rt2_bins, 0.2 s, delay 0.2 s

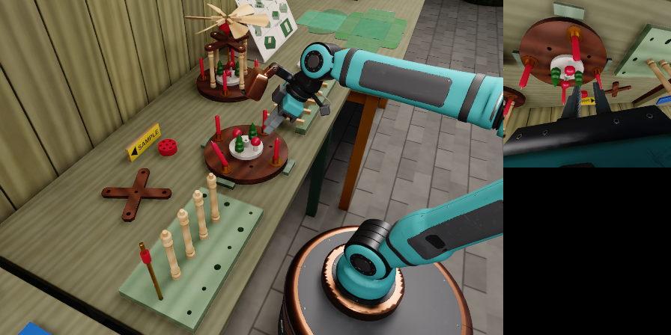R 410 82 162, 42 33 -85, -62 78 0, 23. Camera -76 694 742, 49 -54 -68, -75 -67 0

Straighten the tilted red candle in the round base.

0 148 152 127 111 151 125 190
